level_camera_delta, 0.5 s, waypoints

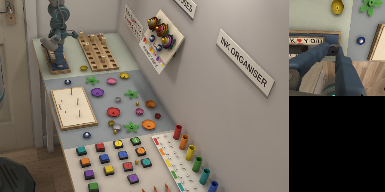R -265 971 1420, 0 100 -1, 10 -1 -99, 24. Base. Camera 1886, 8 62 78, 99 -13 0

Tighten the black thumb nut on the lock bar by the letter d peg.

R494500501501556500476 B500500500
